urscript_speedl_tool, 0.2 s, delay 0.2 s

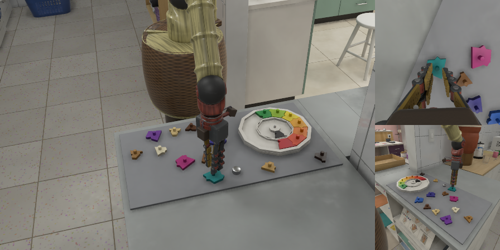R 31 856 917, 0 100 0, -66 0 75, 22. Base. Camera 922, -3 60 80, 100 6 0

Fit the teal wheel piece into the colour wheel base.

speedl(in_tool([-0.002, -0.001, 0.000, 0.00, 0.00, 0.00]), a=5)
rq_move(212)
set_base([0.000, 0.000, 0.00])
